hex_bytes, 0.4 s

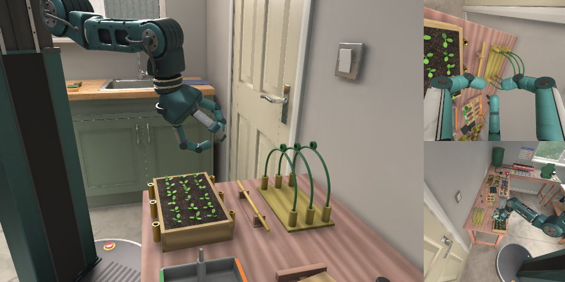R 17 217 577, 70 71 5, 71 -69 -11, 29, tips 0 -25 136, 19 11 135, -19 11 135. Camera 374, 0 35 94, 100 0 0

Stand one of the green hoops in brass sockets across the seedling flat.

7B6951860653887774C888007CD82485A82A82E7A682A82E
